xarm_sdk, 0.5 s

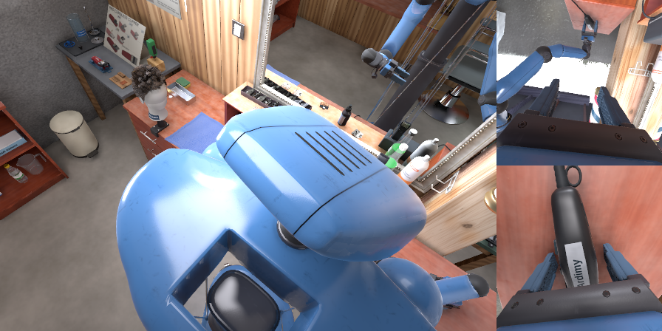R 497 -576 915, 0 0 -100, 93 36 0, 80. L 502 43 1226, -9 -98 -18, 99 -10 3, 66. Base. Camera -183 -17 2095, 47 31 -83, 63 -78 7
right.set_servo_cartesian([496.8, -575.9, 915.4, 180.0, 0.0, 111.4])
right.set_gripper_position(723)
left.set_servo_cartesian([501.7, 43.5, 1226.2, 171.8, 79.5, 76.2])
left.set_gripper_position(597)
base.move(0.0, 0.0, 0.0)

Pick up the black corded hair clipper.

right.set_servo_cartesian([496.1, -575.7, 915.8, 179.9, 0.0, 111.4])
right.set_gripper_position(233)
left.set_servo_cartesian([501.6, 43.5, 1226.2, 171.8, 79.5, 76.2])
base.move(0.0, -0.1, 0.0)
